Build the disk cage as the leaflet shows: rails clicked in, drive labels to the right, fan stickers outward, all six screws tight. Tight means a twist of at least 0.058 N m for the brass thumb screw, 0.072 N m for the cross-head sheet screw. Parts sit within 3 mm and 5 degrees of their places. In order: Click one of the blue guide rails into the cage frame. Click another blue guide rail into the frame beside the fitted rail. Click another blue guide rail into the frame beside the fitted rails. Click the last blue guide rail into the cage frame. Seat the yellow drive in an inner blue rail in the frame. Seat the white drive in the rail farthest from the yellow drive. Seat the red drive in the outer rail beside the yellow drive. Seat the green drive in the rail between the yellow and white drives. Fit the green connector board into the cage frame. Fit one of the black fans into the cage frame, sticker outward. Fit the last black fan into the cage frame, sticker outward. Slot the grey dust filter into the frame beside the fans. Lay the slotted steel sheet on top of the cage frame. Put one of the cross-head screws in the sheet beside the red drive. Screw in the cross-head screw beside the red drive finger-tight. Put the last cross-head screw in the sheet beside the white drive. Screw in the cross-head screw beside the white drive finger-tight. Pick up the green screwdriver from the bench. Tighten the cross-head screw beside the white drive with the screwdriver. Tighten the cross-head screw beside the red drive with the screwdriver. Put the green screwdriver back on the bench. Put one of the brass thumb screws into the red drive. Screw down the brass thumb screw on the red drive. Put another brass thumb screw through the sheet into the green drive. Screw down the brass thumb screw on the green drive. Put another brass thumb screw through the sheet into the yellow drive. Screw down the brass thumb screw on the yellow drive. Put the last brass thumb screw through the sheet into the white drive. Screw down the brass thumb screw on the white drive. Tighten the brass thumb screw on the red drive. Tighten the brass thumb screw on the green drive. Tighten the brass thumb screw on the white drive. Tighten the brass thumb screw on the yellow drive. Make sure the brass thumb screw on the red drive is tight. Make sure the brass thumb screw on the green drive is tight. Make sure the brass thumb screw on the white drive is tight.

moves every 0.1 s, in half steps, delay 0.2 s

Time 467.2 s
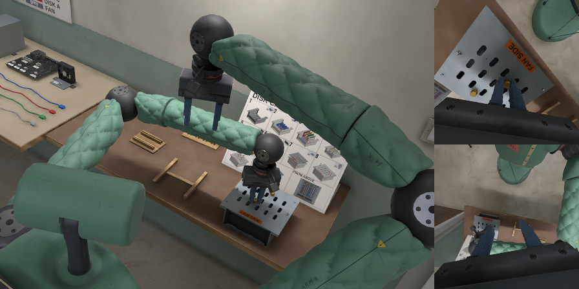C537 R513639447500600500400500510054e597601356 L565734485500600500400500497013e451688536

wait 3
L496498501
L494498503
L494498501
hold
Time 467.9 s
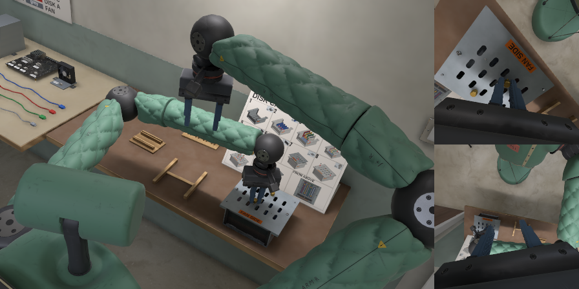C537 R513639447500600500400500510054e597601356 L565734485500600500400500497013e450688536

hold
hold
L496500499
L495502497
hold
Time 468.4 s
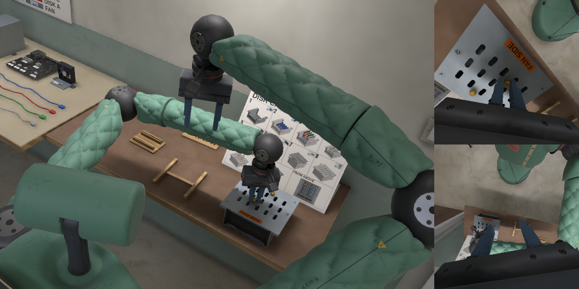C537 R513639447500600500400500510054e597601356 L565734485500600500400500497013e450688536

L498500498
hold
hold
hold
